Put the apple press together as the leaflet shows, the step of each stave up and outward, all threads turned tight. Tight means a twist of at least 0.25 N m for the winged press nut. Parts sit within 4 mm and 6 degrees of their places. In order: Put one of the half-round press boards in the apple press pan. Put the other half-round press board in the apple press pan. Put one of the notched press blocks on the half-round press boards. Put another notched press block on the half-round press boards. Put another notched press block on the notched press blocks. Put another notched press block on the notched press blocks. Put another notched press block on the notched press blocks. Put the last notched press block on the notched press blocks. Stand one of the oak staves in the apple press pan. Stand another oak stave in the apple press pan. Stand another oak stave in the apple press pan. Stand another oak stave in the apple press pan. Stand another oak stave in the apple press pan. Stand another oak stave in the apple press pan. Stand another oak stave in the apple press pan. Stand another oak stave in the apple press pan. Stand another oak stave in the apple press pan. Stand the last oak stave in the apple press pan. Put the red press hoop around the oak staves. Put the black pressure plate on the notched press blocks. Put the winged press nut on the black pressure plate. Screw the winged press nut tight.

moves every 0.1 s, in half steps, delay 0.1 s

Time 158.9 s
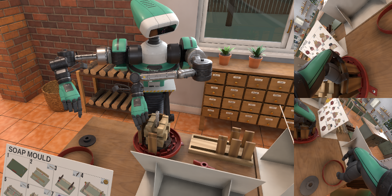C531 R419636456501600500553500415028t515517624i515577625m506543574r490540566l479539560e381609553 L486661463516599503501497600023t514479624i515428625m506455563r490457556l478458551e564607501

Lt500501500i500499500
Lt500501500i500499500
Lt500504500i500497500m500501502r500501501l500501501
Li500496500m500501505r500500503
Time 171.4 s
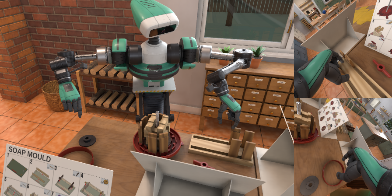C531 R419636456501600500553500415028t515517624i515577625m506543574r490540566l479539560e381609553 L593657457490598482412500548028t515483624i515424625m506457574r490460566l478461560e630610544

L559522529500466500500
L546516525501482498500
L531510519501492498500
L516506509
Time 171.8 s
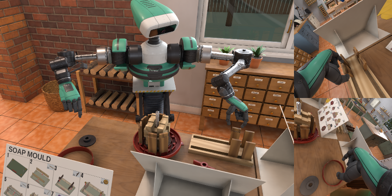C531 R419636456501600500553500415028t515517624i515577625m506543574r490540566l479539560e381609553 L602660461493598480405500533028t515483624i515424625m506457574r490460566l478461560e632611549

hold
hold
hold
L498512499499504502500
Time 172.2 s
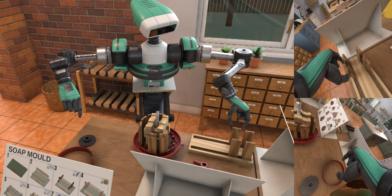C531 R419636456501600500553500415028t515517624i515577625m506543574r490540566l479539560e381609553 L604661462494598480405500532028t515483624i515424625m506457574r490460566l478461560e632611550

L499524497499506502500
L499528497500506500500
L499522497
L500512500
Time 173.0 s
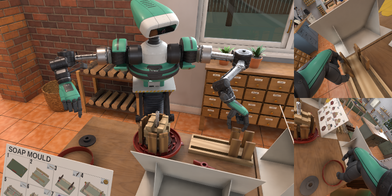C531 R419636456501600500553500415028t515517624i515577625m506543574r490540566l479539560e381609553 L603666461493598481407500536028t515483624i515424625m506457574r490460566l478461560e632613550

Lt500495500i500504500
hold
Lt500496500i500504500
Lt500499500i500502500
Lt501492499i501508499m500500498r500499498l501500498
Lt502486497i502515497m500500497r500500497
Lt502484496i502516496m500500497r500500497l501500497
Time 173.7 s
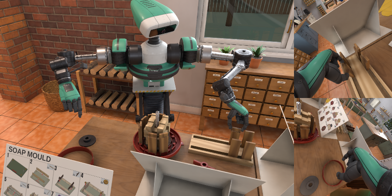C531 R419636456501600500553500415028t515517624i515577625m506543574r490540566l479539560e381609553 L603666461493598481407500536021t515478624i515428625m506457572r490460564l479461558e632613550

Lt501483496i502517496m500500497r500500497
L500498500m500500497r500500497l501500497
L500494500m500500497r500500497
L500480500m500500497r500500497l500500498
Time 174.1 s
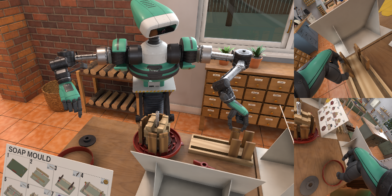C531 R419636456501600500553500415028t515517624i515577625m506543574r490540566l479539560e381609553 L603666461493598481407500536020t515478624i516428625m506457569r490460561l479461555e632612550

L500464500m500500497r500499497l500500498
L497448501
L488436501m500500497r500499498l500499498e497480492
L464422501
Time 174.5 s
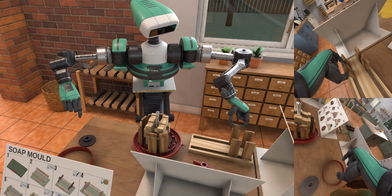C531 R419636456501600500553500415028t515517624i515577625m506543574r490540566l479539560e381609553 L603658461493598480406500535020t515478624i516428625m506457566r490459558l479461553e632610550

L437414498
L410416494502502501500m500499499r499499499l500499499
L393424493503504499500
L381434490505512498500e450466418
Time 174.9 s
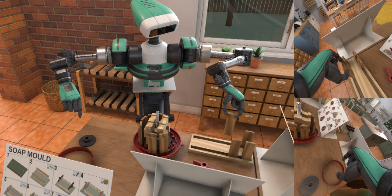C531 R419636456500600500553500415028t515517624i515577625m506543574r490540566l479539560e381609553 L589642461492598481407500536021t515478624i516428625m506456563r490459557l478459551e627605538

L377440486508520497500t502483496m500499499r500498499l500499500e438450419
Re499500502 L377446481511524496500e429430428
L376448479511524496500e421410442
L375450476509526495500e411400455
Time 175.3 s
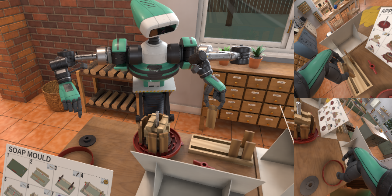C531 R419636456500600500553500415028t515517624i515577625m506543574r490540566l479539560e381609553 L564630458493599488412500548021t515478624i516428625m506455562r490457556l478458551e612592523

L376450472510526493500e397408460
L379454467510526493500e394440458
L377456462509526495500e388466456
L375464461507526494500e384480460
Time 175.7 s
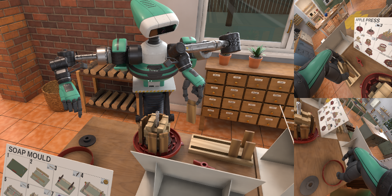C531 R418636456500600500553500415028t515517624i515577625m506543574r490540566l479539560e381609553 L538620452496600496423500563021t515478624i516428625m506455562r490457556l478458551e590578514

L372470462507526494500e377488466
L370482463505526494500e371496474
L369494465505524494500
L372514472502518495500
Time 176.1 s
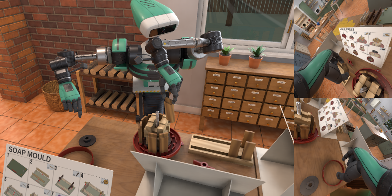C531 R419636456500600500553500415028t515517624i515577625m506543574r490540566l479539560e381609553 L508615444502600503437499577021t515478624i516428625m506455562r490457556l478458551e563576509

L376534483501512498500
L393558493
L415576503
L447594511e466560487
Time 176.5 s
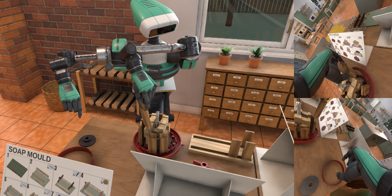C531 R418636456500600500553500415028t515517624i515577625m506543574r490540566l479539560e381609553 L488623442504600504441499581021t515478624i516428625m506455562r490457556l478458551e541585509

L472604518
L498600519500500500500
L513580515e531546479
L517558512
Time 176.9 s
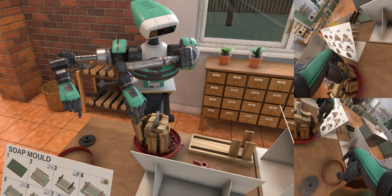C531 R419636456501600500553499415028t515517624i515577625m506543574r490540566l479539560e381610553 L483643446504600503441500581021t515478624i516428625m506455562r490457556l478458551e543596505

L513538510
L510526507
L507518503
L507514503
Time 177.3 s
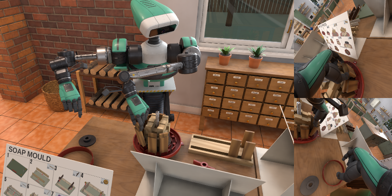C531 R419636456501600500553500415028t515517624i515577625m506543574r490540566l479539560e381609553 L485651447503600503441499581021t515478624i516428625m506455562r490457556l478458551e547599503

L507510503
hold
L502500501
hold
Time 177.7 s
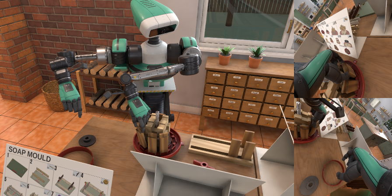C531 R419636456501600500553500415028t515517624i515577625m506543574r490540566l479539560e381609553 L486653448503600503441499581021t515478624i516428625m506455562r490457556l478458551e548600503

hold
L503506503498498499500
L505514504
L502514501e501514498
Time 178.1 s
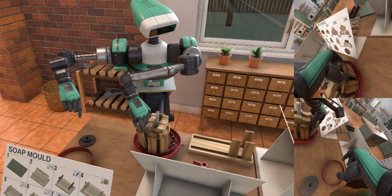C531 R419636456501600500553500415028t515517624i515577625m506543574r490540566l479539560e381609553 L487654448504600503440500580021t515478624i516428625m506455562r490457556l478458551e548600503

L497508497497500501500e503516499
L501506503495500506500e520510496
L511506509491500511500e543504493
L520508514489500515500e556500493
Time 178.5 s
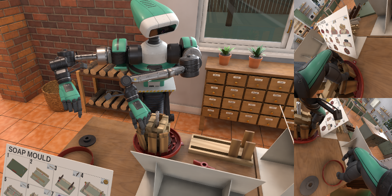C531 R418636456501600500553500415028t515517624i515577625m506543574r490540566l479539560e381609553 L487656448501600500440500580021t515478624i516428625m506455562r490457556l478458551e552603502

L522510514489500515500
L520514514492500512500
L513514510493500510500
hold
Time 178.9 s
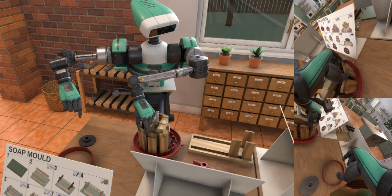C531 R419636456501600500553500415028t515517624i515577625m506543574r490540566l479539560e381609553 L490658451491599493440500580021t515478624i516428625m506455562r490457556l478458551e562604501

hold
hold
Lt501488498i501513498
Lt500496499i500504499
Lt500501500i500499500
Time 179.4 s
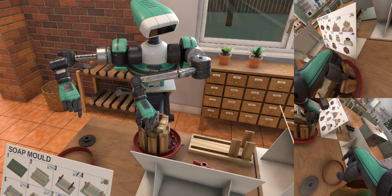C531 R419636456501600500553500415028t515517624i515577625m506543574r490540566l479539560e381609553 L491659451489599492440500580022t515478624i515428625m506455562r490457556l478458551e562604501

Lt500501500i500499500
L500502500t500501500i500498500
Lt500502500i500498500
hold
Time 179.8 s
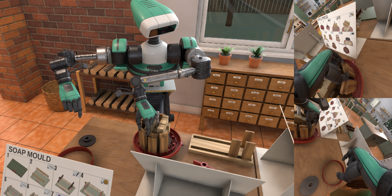C531 R419636456501600500553500415028t515517624i515577625m506543574r490540566l479539560e381609553 L491659451489599492440500580026t515480624i515425625m506455562r490457556l478458551e562604501

hold
L500496500
L498484499
L496470498
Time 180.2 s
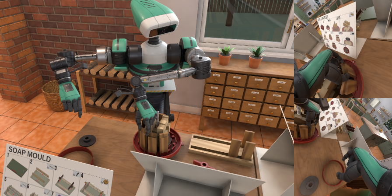C531 R419636456501600500553500415028t515517624i515577625m506543574r490540566l479539560e381609553 L491658451489599492440500580026t515481624i515425625m506455562r490457556l478458551e562604501

L495464496
L501466494t500501500m500501503r500502502l500501502
L524464491m500502507r500501504l501502503
L553462489t500501500i500499500m500502508r500502507l501502506
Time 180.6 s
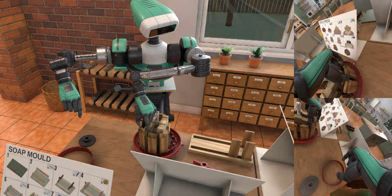C531 R418636456501600500553500415028t515517624i515577625m506543574r490540566l479539560e381609553 L493650449490599492440500580026t515482624i515425625m506457567r490458559l478460554e563601501

L587462487t500501500m500500506e577480509
L611468487502496501500m500499505r500500504e592480515
L626484489503486499500r500500502l500500502e592488520
L628500490504478495500r500500502l500500502e582500522
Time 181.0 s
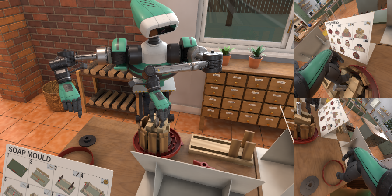C531 R419636456501600500553499415028t515517624i515577625m506543574r490540566l479539560e381609553 L513645447490599492437500578027t515482624i515424625m506456573r490459564l479461558e581597504

L627518492505474494500m500500501e573510522
L625526491505472494500r500500501e568512524
L626534494506472496500r500501501e566514528
L627534492506472496500e558518526
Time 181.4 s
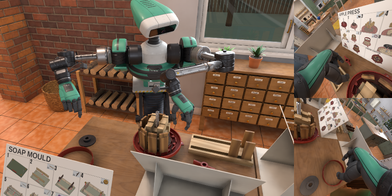C531 R418636456501600500553500415028t515517624i515577625m506543574r490540566l479539560e381609553 L539650445494600494423500564028t515482624i515424625m506456574r490459565l478461559e595600509

L628530490506472496500e555514529
L628530490506470496500e548514529
L627520487504470495500e542510528
L626518489506472496500e540508529
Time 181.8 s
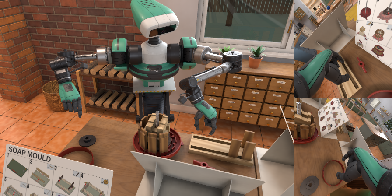C531 R419636456501600500553499415028t515517624i515577625m506543574r490540566l479539560e381609553 L565656442498600497412500547028t515482624i515424625m506456574r490460566l478461559e606603515

L623516490505476498500e536508527
L615514493503480497500e533506528
L594512497502488496500
L569510498
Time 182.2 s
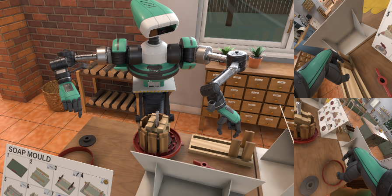C531 R419636456501600500553500415028t515517624i515577625m506543574r490540566l479539560e381609553 L589659441500600500406500534028t515482624i515424625m506456574r490460566l478461559e613604521

L546510501500498500500
L530506501
L513502500
L504500500
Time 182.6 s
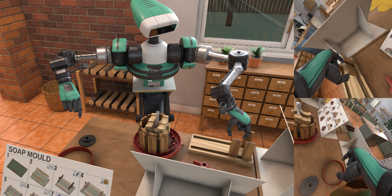C531 R419636456501600500553500415028t515517624i515577625m506543574r490540566l479539560e381609553 L596660441500600500406500533028t515482624i515424625m506456574r490460566l478461559e616605523

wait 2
L498514499
L498528499500498500500
L497532501
L500524500
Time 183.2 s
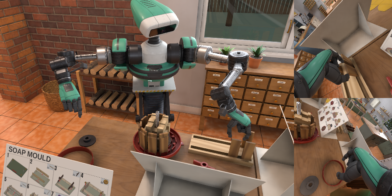C531 R419636456501600500553500415028t515517624i515577625m506543574r490540566l479539560e381609553 L596665441500600500405500532028t515482624i515424625m506456574r490460566l478461559e615607523

L500514500
hold
hold
hold
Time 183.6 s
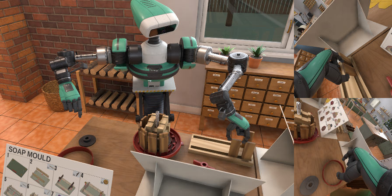C531 R419636456501600500553500415028t515517624i515577625m506543574r490540566l479539560e381609553 L596667441500600500405500533028t515482624i515424625m506456574r490460566l478461559e615608523

Lt500495500i500505500
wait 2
Lt500499500
Lt501493499i501509499m500500498r500500498l501500499
Lt501486497i501515497m500500497r500500497l501500497
Lt501483496i502516496m500500497r500500497
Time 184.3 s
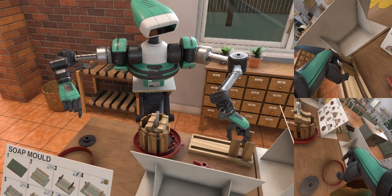C531 R419636456501600500553500415028t515517624i515577625m506543574r490540566l479539560e381609553 L596667441500600500405500532021t515479624i515428625m506456572r490460564l479461558e615608523

L500498500t501482496i502517496m500500497r500500497l501500497
L500488500m500500497r500500497
L500472500m500500497r500500497l500500498
L497460501m500500497r500500497l500500498
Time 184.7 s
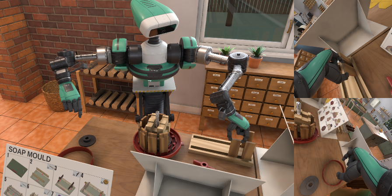C531 R419636456501600500553500415028t515517624i515577625m506543574r490540566l479539560e381609553 L596665441500600500405500532021t515478624i515429625m506456569r490460561l479461555e615607523

L494456504
L480452511498508499500m500500497r500499498l500499498e504478506
L457446518497524501500e509474513
L433442527494540504500m500500497r500499498e518476524
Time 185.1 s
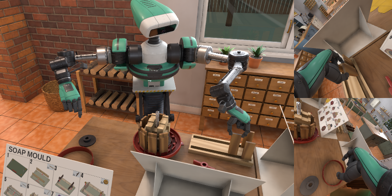C531 R419636456501600500553500415028t515517624i515577625m506543574r490540566l479539560e381609553 L591655442500600499408500539021t515478624i515429625m506456565r490460558l479460552e616603524

L414444534490556507500
L401458539490566508500m500499498r499499499l500499499
L393478542491570509500
L390494540491572511500
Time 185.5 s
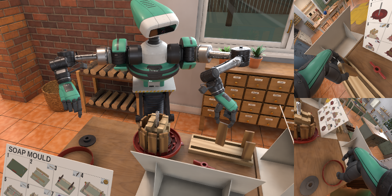C531 R419636456501600500553500415028t515517624i515577625m506543574r490540566l479539560e381609553 L575646449494600494429500570021t515478624i515429625m506456563r490459557l478459551e621601531

L388508539492572512500r500498499e515504520
L389516537494570513500
L392518534498568514500
L404520531499560513500
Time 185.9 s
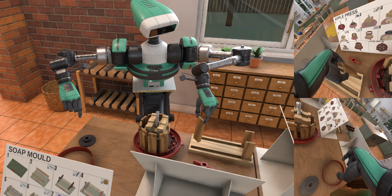C531 R419636456501600500553500415028t515517624i515577625m506543574r490540566l479539560e381609553 L551648457484599494471501596021t515478624i515429625m506455562r490457556l478458551e623603533

L422520526500544511500
L443518518499526508500
L463514514499514506500
L475510511
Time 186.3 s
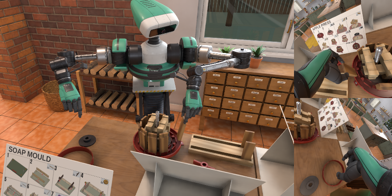C531 R419636456501600500553500415028t515517624i515577625m506543574r490540566l479539560e381609553 L537651462477597499498500600021t515478624i515429625m506455562r490457556l478459551e622605531

L483508508
L489506506
hold
hold
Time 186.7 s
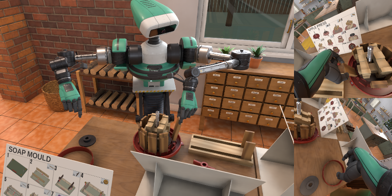C531 R419636456501600500553500415028t515517624i515577625m506543574r490540566l479539560e381609553 L533653463476597500499500600021t515478624i515429625m506455562r490457556l478459551e621606529

hold
hold
L498504499
L496510498503498499500
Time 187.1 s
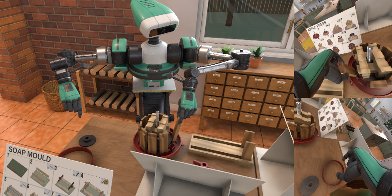C531 R419636456501600500553500415028t515517624i515577625m506543574r490540566l479539560e381609553 L533653463476597500499500600021t515478624i515429625m506455562r490457556l478459551e621606529

L501510498
L505506498502498496500
L498504499500498491500e485490484
L482504501500500485500
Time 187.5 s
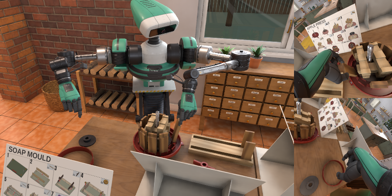C531 R419636456501600500553500415028t515517624i515577625m506543574r490540566l479539560e381609553 L534655463478598501498499600021t515478624i515429625m506455562r490457556l478459551e620605528

L473508501500500480500
L472510498500500480500
L478512499499500482500
L487510500500500487500
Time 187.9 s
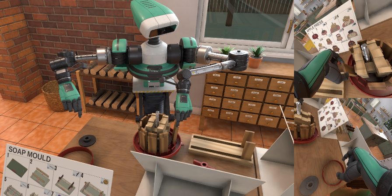C531 R418636456501600500553500415028t515517624i515577625m506543574r490540566l479539560e381609553 L529657463490600501498499600021t515478624i515429625m506455562r490457556l478459551e612603520

L493506501
L497502501
hold
hold
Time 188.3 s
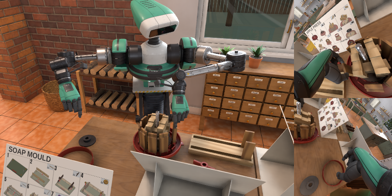C531 R419636456501600500553500415028t515517624i515577625m506543574r490540566l479539560e381609553 L528658463495600501498499600022t515479624i515428625m506455562r490457556l478459551e611603519

Lt501491498i501509498
Lt500501500i500501500
Li500499500
Lt500501500i500498500
Lt500501500i500498500
Lt500503500i500498500
hold
Li500498500m500501504r500501502l500501502
